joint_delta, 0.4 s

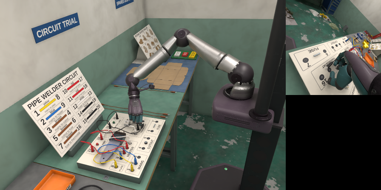R joints 9 67 46 78 -8 58 -103, 501 248 837, 0 0 -100, -59 81 0, 11, tips 17 28 106, 17 66 108, 6 43 76, -10 40 66, -21 39 60. Torso joints 684. Base. Camera -59 1083 1591, 46 -73 -50, -86 -50 -7

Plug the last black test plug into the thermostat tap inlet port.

R504472511508508517511501t500500500i500500500m499501502r500500499l500500500 B500500500
